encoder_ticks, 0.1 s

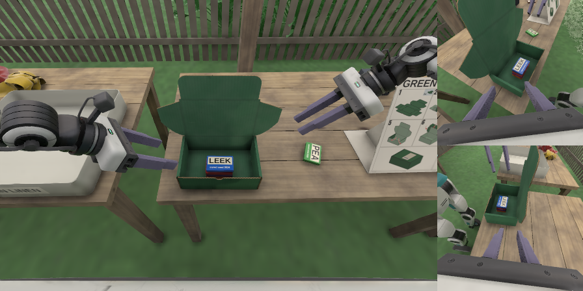R joints 92 57 -105 78 -44 67 -82, 518 -235 973, 0 66 -75, 100 -1 -1, 37. L joints 113 64 -132 128 -102 28 14, 431 146 952, 35 -53 -77, -80 -60 5, 81. Torso joints 401. Base. Head 0 53. Camera 144 0 1362, 61 0 -79, 0 -100 0
3100,2695,857,2934,1553,2815,1112,37,3336,2780,541,3506,890,2369,2203,81,401,0,0,2048,2048,2647

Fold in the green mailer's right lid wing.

3068,2620,882,2791,1605,2861,1045,37,3304,2798,593,3413,1158,2395,1852,73,398,0,0,2048,2046,2647
